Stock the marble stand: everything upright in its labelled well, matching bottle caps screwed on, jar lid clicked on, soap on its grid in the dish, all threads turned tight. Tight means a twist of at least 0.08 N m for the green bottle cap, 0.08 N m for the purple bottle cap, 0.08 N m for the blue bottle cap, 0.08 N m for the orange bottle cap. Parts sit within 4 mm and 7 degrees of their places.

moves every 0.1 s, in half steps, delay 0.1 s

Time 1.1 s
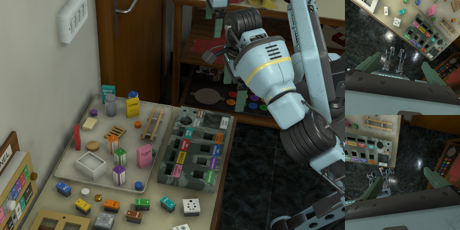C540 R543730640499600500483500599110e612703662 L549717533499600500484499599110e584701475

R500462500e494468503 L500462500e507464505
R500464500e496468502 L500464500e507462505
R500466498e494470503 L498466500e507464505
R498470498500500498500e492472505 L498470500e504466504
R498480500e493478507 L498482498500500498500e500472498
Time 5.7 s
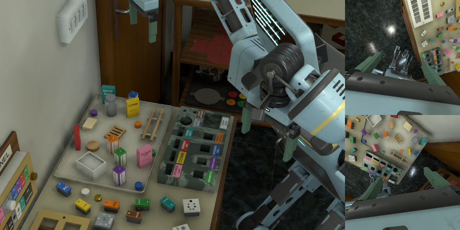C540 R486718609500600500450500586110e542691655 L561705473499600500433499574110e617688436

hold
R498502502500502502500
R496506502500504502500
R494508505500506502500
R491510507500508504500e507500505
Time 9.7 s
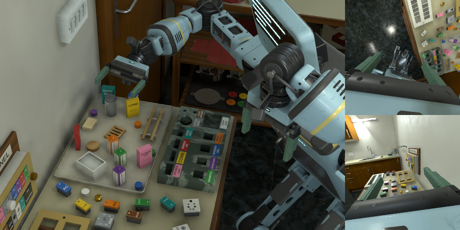C540 R468746572467496406407484533110e543739678 L561705473499600500433499574110e617688436

R557506423518448563500
R560516428518448563500
R557528437522450560500e440510455 Le500500500
R552536449523452558500e444498455
R546542456526450560500e446490453
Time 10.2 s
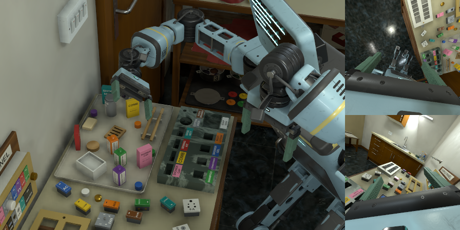C540 R483750553515508402428432483110e526745667 L561705473499600500433499574110e617688436

R537548467527452556500e449486450
R526548478529456554500e455480452
R515548487531458551500e459478451
R503546494530462547500e464476453
R494542501532464545500e467474451
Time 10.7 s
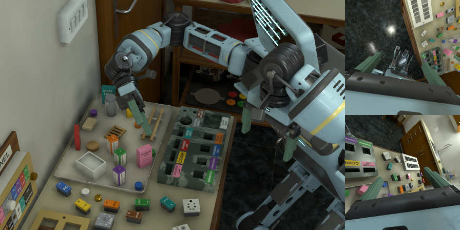C540 R491763546541549423487420442110e513741653 L561705473499600500433499574110e617688436

R485534507534466543500e474472456
R477528512534470541500e478468458
R471520515531474537500e482462459
R469512517531476535500
R466506519531480533500
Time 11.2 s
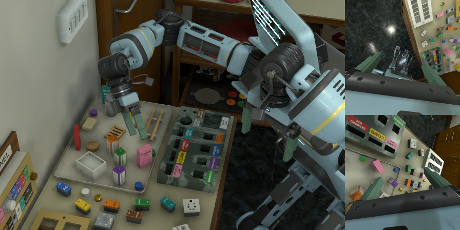C540 R485771549534583456535445424110e506732641 L561705473499600500433499574110e617688436

R464500519529482530500
R466496519526484526500
R468490519524488524500e495470472
R470488519524490522500e500468478
R471486517522492520500
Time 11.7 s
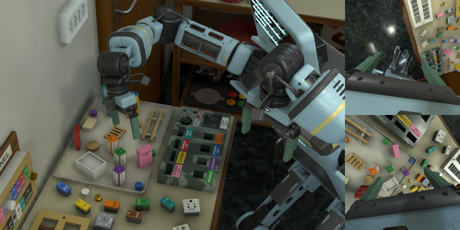C540 R475770554514598483557478421110e503724633 L561705473499600500433499574110e617688436

R475486514518494516500
R481486512513494513500
R485488509511496511500
R489490507509498509500
R492494505507498505500
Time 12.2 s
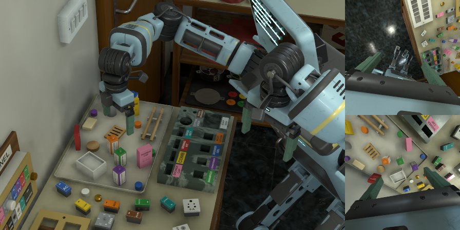C540 R470766558501600498563498423110e503719628 L561705473499600500433499574110e617688436

hold
hold
hold
R500514500500500500460
R500534502500498500460
R500560504500494500460
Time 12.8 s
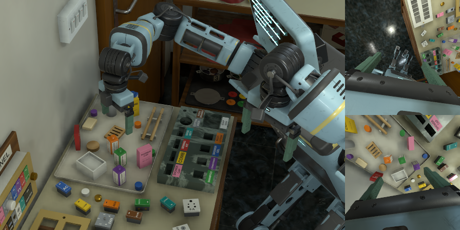C540 R469767558500600500564500423108e503719627 L561705473499600500433499574110e617688436

R503578506500492500460
R503584508502492500464e495528507
R501578506502492500500e494524501
R500560504e496520502
R500538502500498500500
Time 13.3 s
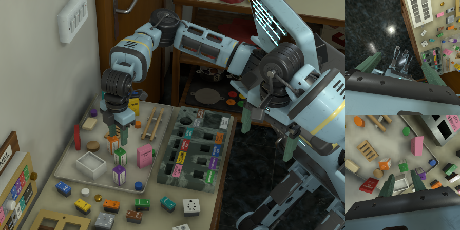C540 R469787560500600501569501428043e502726629 L561705474499600500433499574110e617688436

R500516502
hold
hold
hold
hold
R504510496500498500500
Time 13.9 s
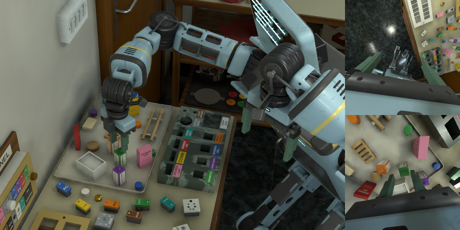C540 R470792560500600501570501428043e501728630 L561705473499600501433499574110e617688436

R505520493
R504532496498498498500
R500538498
R498534500500500500500
R500524500
